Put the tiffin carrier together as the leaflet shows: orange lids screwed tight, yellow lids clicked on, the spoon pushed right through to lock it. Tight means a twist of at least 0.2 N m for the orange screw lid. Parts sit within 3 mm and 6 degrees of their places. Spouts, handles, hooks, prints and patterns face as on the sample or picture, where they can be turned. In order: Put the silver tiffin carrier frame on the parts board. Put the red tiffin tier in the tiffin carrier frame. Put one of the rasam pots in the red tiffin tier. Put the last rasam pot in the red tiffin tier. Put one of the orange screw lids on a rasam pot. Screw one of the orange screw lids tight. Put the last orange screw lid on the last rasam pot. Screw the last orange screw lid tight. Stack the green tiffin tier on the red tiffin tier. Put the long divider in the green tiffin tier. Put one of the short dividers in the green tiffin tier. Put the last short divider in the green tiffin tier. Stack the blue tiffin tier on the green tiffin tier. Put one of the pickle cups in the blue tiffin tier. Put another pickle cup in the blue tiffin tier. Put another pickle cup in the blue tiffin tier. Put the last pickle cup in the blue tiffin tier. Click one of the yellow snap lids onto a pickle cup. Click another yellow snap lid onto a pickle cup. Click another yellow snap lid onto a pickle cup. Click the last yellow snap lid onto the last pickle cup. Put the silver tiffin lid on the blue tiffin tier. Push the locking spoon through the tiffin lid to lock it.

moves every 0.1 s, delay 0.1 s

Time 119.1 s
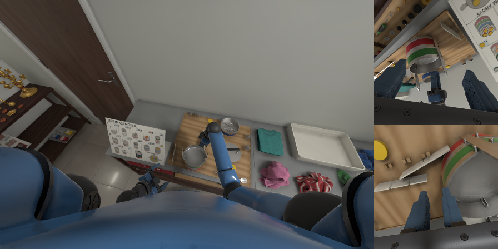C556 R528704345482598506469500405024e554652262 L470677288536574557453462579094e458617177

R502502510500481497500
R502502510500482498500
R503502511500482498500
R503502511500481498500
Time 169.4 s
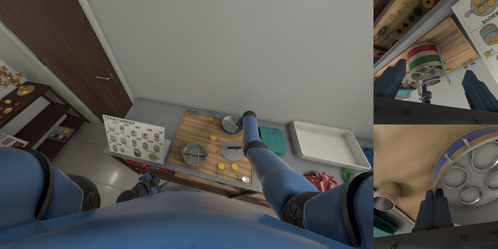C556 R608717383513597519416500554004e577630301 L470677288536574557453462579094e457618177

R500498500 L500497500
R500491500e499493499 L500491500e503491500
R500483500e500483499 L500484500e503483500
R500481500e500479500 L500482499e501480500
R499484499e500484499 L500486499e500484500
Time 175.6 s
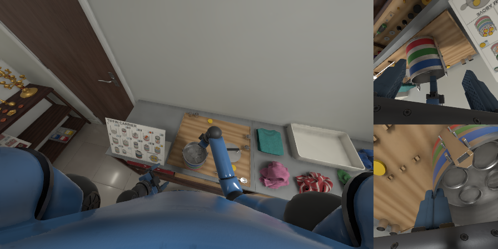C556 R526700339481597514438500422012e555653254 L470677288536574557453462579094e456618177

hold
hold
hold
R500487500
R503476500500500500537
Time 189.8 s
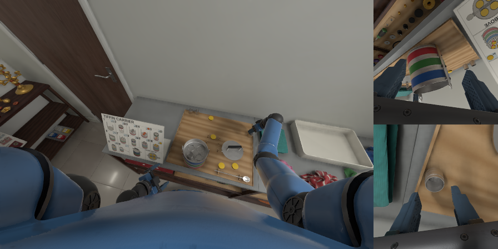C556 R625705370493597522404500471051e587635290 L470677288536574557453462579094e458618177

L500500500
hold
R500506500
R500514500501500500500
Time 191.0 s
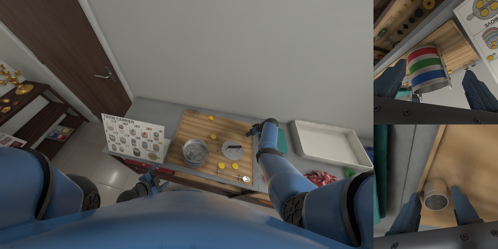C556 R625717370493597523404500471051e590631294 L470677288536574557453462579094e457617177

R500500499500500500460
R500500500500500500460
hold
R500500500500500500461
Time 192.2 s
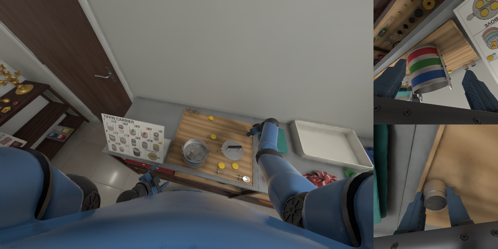C556 R625715370493597523404500472036e589632292 L470677288536574557453462579094e457617177

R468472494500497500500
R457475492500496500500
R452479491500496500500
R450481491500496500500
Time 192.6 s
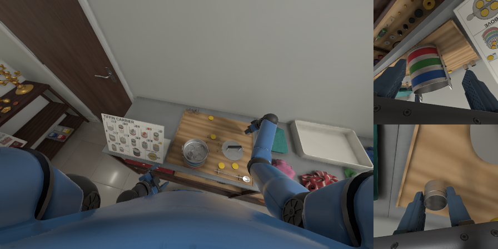C556 R613702368493597523405501468037e580641284 L470677288536574557453462579094e457618177

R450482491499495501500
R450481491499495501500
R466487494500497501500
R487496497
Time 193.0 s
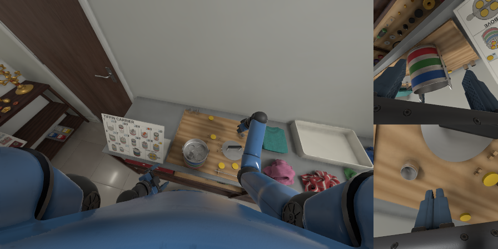C556 R592693364492597522408501462000e569647276 L470677288536574557453462579094e457618177

hold
hold
R508505502500499500540
R517511503500498500540
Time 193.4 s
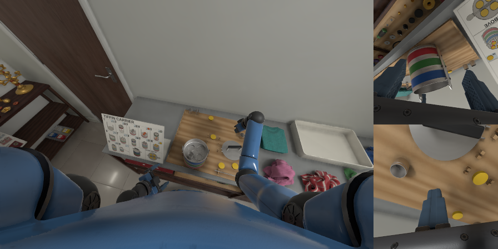C556 R588692363491597523408500461000e568647275 L470677288536574557453462579094e457617177

R526517505500496500540
R531520506500495500540
R531520506500496500537
R527517505500497500500
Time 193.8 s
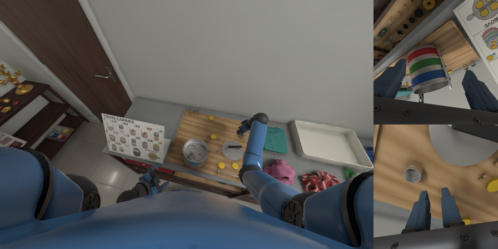C556 R597698365490597522410500457022e573645279 L470677288536574557453462579094e457617177

R519512504500497500500
R512507502
R505503500
R501500500500500499500
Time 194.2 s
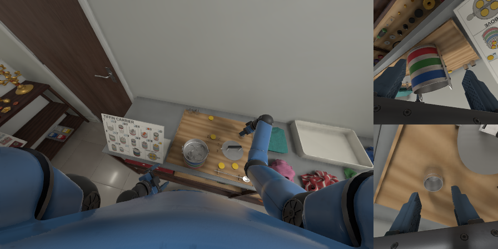C556 R607705367488597521412499453052e578641284 L470677288536574557453462579094e457617177

hold
hold
R500508500
R500516500
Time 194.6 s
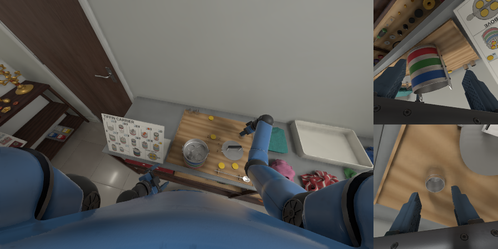C556 R608705367489597521412500452052e579641284 L470677288536574557453462579094e457617177

R499520501
R499519501
R500516500
R500511500
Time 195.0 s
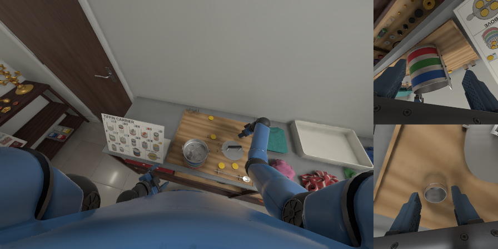C556 R608714367489597521412500453052e579640285 L470677288536574557453462579094e457617177

R500505500
hold
hold
R500500499500500500460
R500500499500500500460
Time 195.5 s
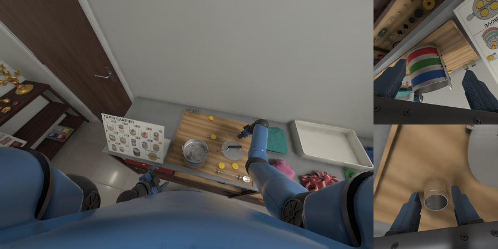C556 R608717367489597521412500453052e579640286 L470677288536574557453462579094e457617177

R500499500500500500460
hold
R500500500500500500460
R500500500500500500490
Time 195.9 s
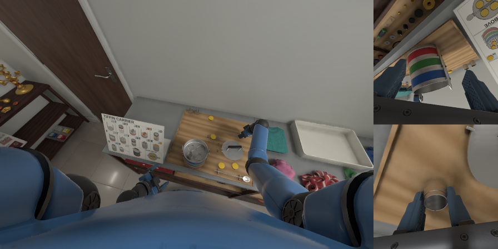C556 R608717367489597521412500453037e579640286 L470677288536574557453462579094e457617177

R500500500500500500490
R500500500500500500490
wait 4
R495487499
R488473498500499500500
R473470495
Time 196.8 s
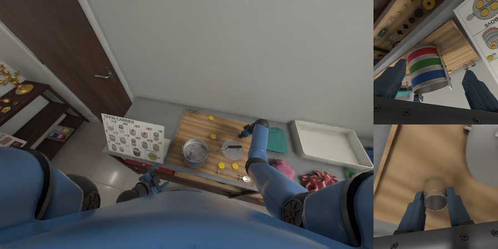C556 R607714367489597521412500453036e578641285 L470677288536574557453462579094e457617177

R458473492500498500500
R451474491
R451474491500498501500
R451475491499497501500
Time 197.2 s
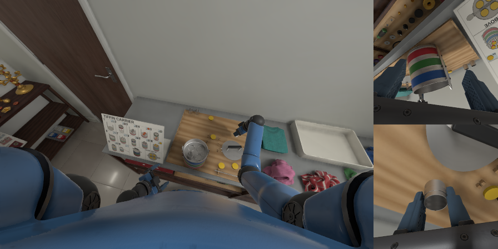C556 R594703365489597521413501451036e570646277 L470677288536574557453462579094e457618177

R451476491499497501500
R451476491500498501500
R451475491500498501500
R450475490500497500500
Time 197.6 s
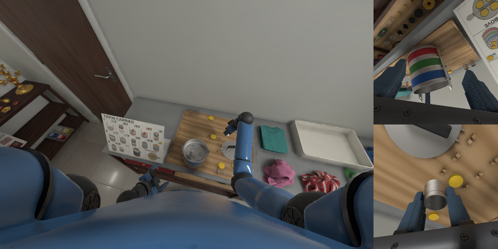C556 R570691360488597521415500448036e562649271 L470677288536574557453462579094e457618177

R450475489500497500500
R451476487499498501500
R452477485499498501500
R453478481500497501500
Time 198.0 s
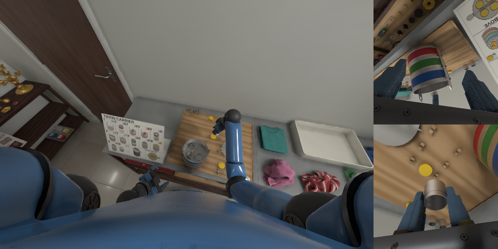C556 R548679355487597520417500445036e557650268 L470677288536574557453462579094e457617177

R454480477500497501500
R458483470
R464488463500498500500
R476497455
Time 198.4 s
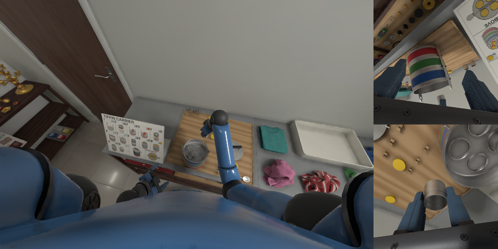C556 R530671346486597520419500442036e552651264 L470677288536574557453462579094e457617177

R488506449499498501500
R495518452
R498527460
R499529475500499500500
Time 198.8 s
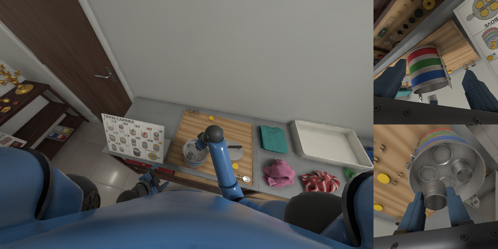C556 R522673323486597519420500440036e556654247 L470677288536574557453462579094e457618177

R499526489
R499516497
R500505500
hold
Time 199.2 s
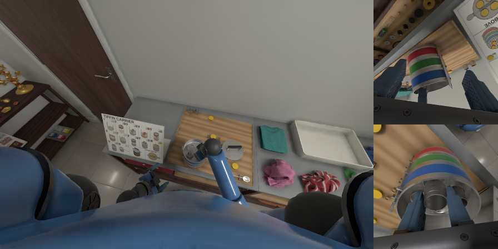C556 R521684316485597519421500439036e560653236 L470677288536574557453462579094e457618177

hold
hold
hold
R500505501
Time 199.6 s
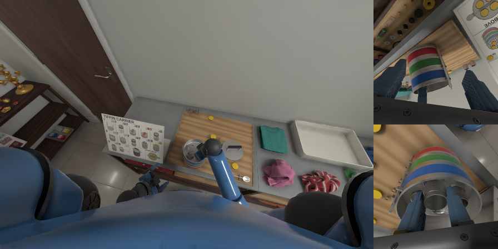C556 R521684316485597519421500439036e560653236 L470677288536574557453462579094e457617177

R500510501
R500510500
R500508500
R500507500
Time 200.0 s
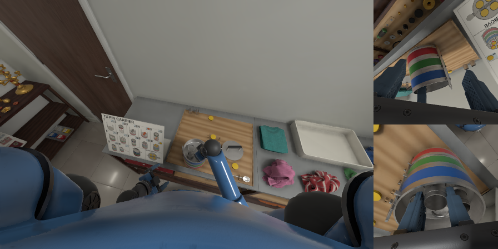C556 R521687316485597519421500439036e561653235 L470677288536574557453462579094e457617177

R500507500
hold
hold
R500500500500500500510
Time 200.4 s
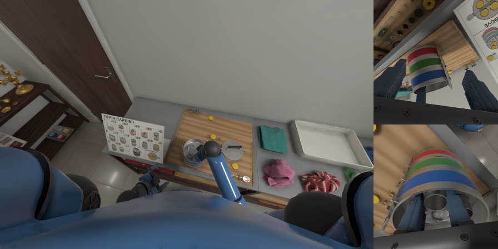C556 R521690316485597519421500439036e561653235 L470677288536574557453462579094e457617177

R500500500500500500508
hold
hold
hold
R500500500
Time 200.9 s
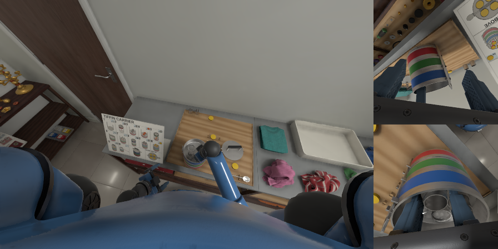C556 R521690316485597519421500439044e561653235 L470677288536574557453462579094e457617177

hold
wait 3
R500487500
R501473501500501500507
R506462504
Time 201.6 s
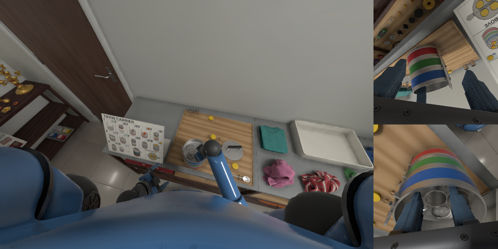C556 R521688316485597519421500439044e561653235 L470677288536574557453462579094e457617177

R514458509501502500500
R525464517502504500500
R536475524502505500500
R542487527503506500500
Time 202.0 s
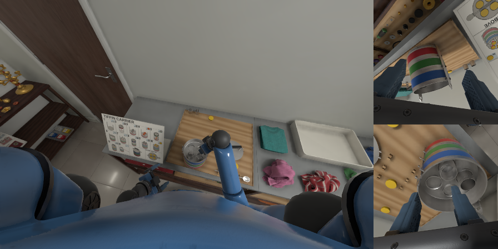C556 R530670322486597522418501443051e558654242 L470677288536574557453462579094e457617177

R545497529504506499500
R545502529504506499500
R545503529503507499500
R545503529502507499500
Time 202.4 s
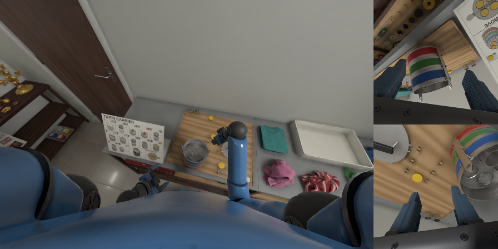C556 R549668335488595528413504451051e557654249 L470677288536574557453462579094e457617177

R545504529502506499500
R546504529502506500500
R546504529501507500500
R545504528500507499500
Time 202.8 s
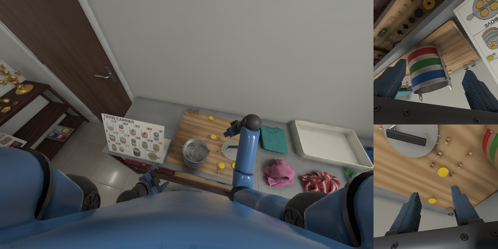C556 R569669348491595531409504460051e560652259 L470677288536574557453462579094e457617177

R545504528499506499500
R545504528499506500500
R545503528499507500500
R545503528498507500500
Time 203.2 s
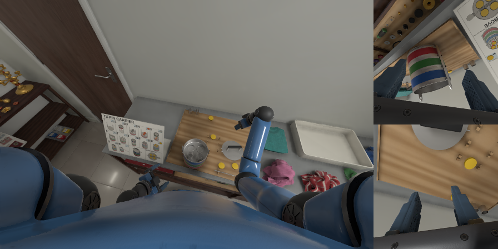C556 R589671360494595530405504468051e567648272 L470677288536574557453462579094e457617177

R545504528498506500500
R545504528498506500500
R545504528498507500500
R544504528497507500500
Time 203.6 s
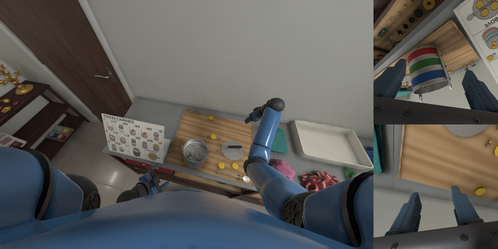C556 R609672373496596527403502478051e577640286 L470677288536574557453462579094e457617177

R541504526497506501500
R534502521498505501500
R525502515499504500500
R512501508
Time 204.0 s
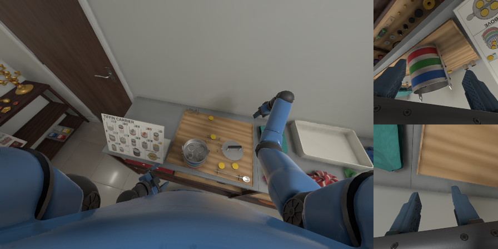C556 R626674383496597524401499486051e588627299 L470677288536574557453462579094e457617177

R503500502
hold
hold
hold
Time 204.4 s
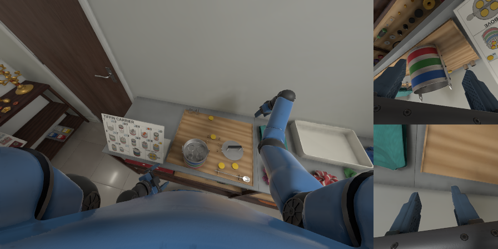C556 R628674384497597524401500487051e591624301 L470677288536574557453462579094e457617177

B499500507
B498500520
B497500534
B496500546
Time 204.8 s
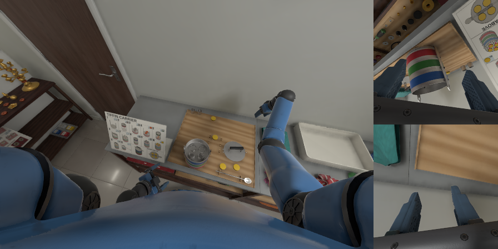C556 R628674384497597524401500487051e591624300 L470677288535574557453462579094e456618177

B494501556
R499499500 B493501564
B493501569
B493500571
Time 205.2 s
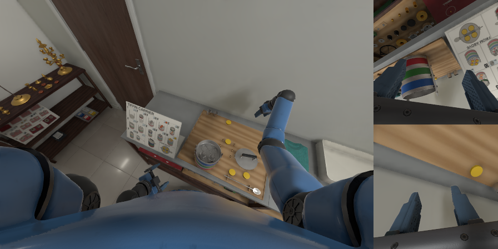C556 R628674384497597524401500487051e590624301 L470677288536574557453462579094e457617177

B493500570
B493500566
B494500560
B495500552
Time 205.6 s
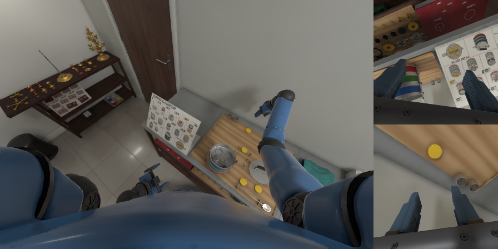C556 R628674384497597524401500487051e592624299 L470677288536574557453462579094e456617178

B496500541
B497501528
B499501514
hold
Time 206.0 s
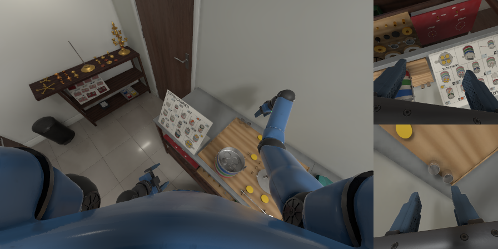C556 R628674384497597524401500487051e591624301 L470677288536574557453462579094e457617177

hold
hold
hold
hold
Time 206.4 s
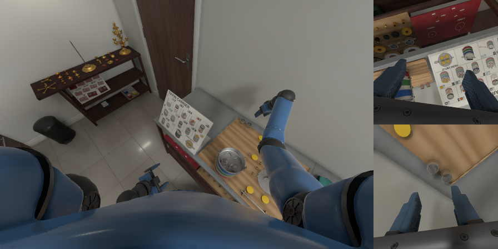C556 R628674384497597524401500487051e590624301 L470677288536574557453462579094e457617177

hold
R500501500 L500502500
R500507500e500507500 L500507500e500507500
R500514500e500516500 L500514500e503515500
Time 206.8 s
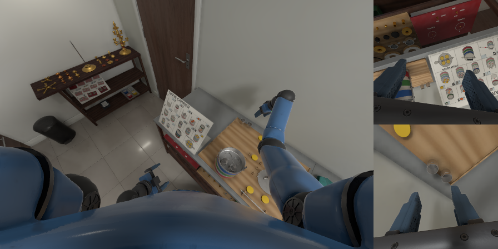C556 R628674384497597524401500487051e591624301 L470678288536574557453462579094e456617177

R500520500e500521500 L500519500e502520500
R500524500e500521500 L500524500e500521500
R500524500e500520500 L500524500e499521501
R500521500e500520500 L500521500e499520500
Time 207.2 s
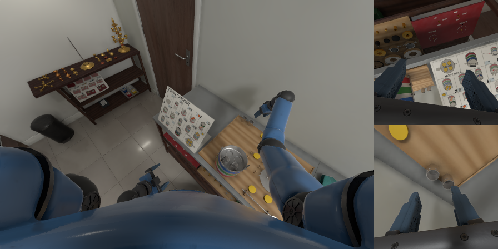C556 R628676384497597523401500487051e590623301 L470679288535574557453462579094e457617177

R500520500e500520500 L500521500e500520500
R500520500e500520500 L500520500e500520500
R500519500e500520500 L500519500e500520500
R500518500e500520500 L500518500e500520500
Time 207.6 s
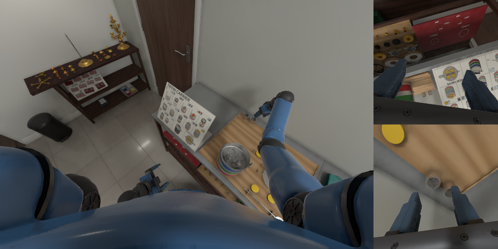C556 R628676384497597524401500487051e590623301 L470679288536574557453462579094e457617177

R500518500e500520500 L500518500e501520500
R500520500e500520500 L500520500e500520500
R500520500e500520500 L500520500e500520500
R500517500e500520500 L500517500e501519499
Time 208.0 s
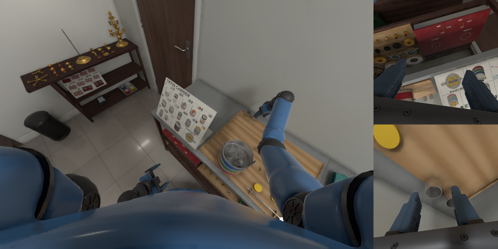C556 R628676384497597524401500487051e590623301 L470679288536574557453462579094e457617177

R500511500e500518500 L500511500e501516499
hold
hold
hold
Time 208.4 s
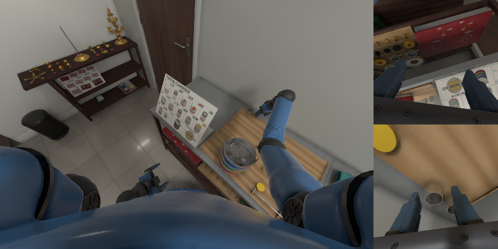C556 R628674384497597524401500487051e590624301 L470677288536574557453462579094e457617177

hold
hold
R501505510500499500500
R503510519500498500500
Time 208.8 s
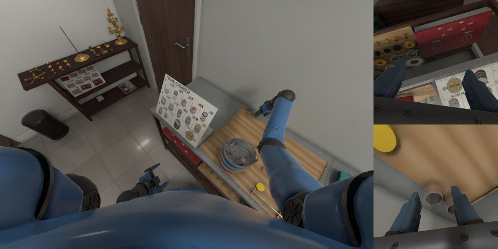C556 R628674385497597524401500487051e590624301 L470677288536574557453462579094e457618177

R502514518500497500500
R501518513
R501517506
R500513501
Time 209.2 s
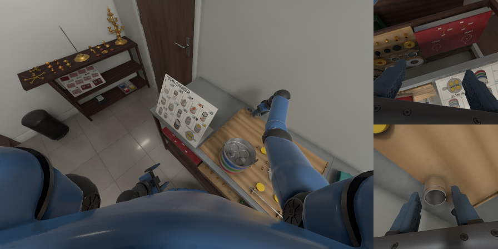C556 R629681392496597523401500484051e593615308 L470677288536574557453462579094e456618176

R500507500
hold
hold
R499500499500500500460
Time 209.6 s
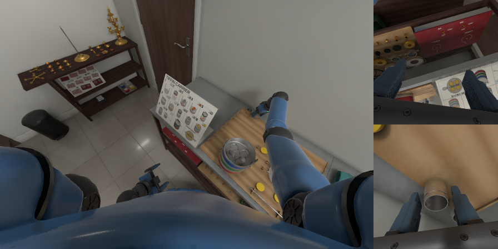C556 R629684392496597524401500484051e593614309 L470677288536574557453462579094e456618177

R500500499500500500460
R500500500500500500460
hold
R500500500500500500460
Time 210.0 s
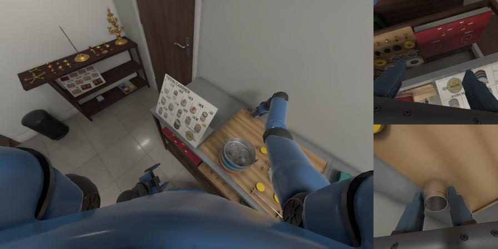C556 R629684392496597524401500484037e593614309 L470677288536574557453462579094e456618177

hold
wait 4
R500498500 L500498500
R500493500e500494501 L500494500e505494500
R500487500e500486501 L500487499e505486500
